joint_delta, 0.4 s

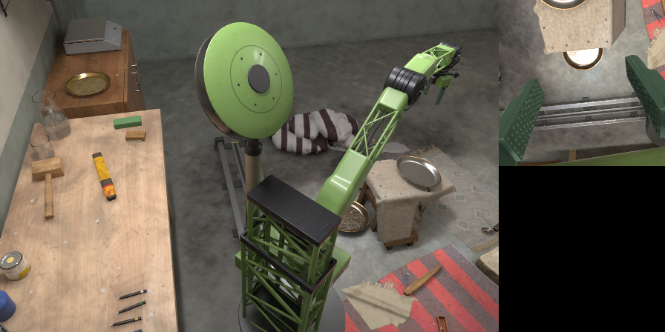R joints -1 46 55 0 79 29, 1052 12 908, 0 0 -100, -48 -88 0, 82. Torso joints 371. Base. Camera -765 -429 2013, 53 49 -69, 67 -74 0

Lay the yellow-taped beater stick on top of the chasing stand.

R501501498501500499503 B500500500
